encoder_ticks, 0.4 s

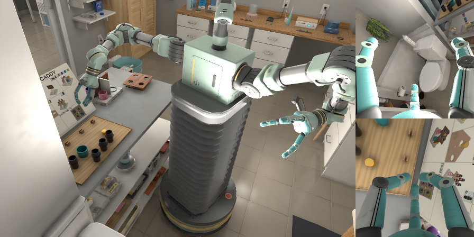R joints 100 88 -107 115 -124 64 -79, 470 -469 151, 53 5 -85, 7 -100 -2, 20, tips 0 -18 146, 15 9 147, -15 9 146. L joints 152 43 82 138 3 135 5, 198 396 320, 85 -48 -21, -53 -80 -29, 142, tips 0 82 147, 71 -41 147, -71 -41 147. Torso joints 389. Base. Camera 939 545 897, -60 -50 -63, -66 75 5
3190,3046,835,3355,643,2778,1149,20,0,-18,146,15,9,147,-15,9,146,3781,2542,2979,3618,2084,3579,2102,142,0,82,147,71,-41,147,-71,-41,147,389,0,0,2048

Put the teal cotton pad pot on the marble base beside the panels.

3141,2850,786,3283,600,2661,1293,20,0,-19,146,15,9,147,-15,9,146,3782,2542,2978,3618,2083,3579,2102,142,0,82,147,71,-41,147,-71,-41,147,389,0,0,2048
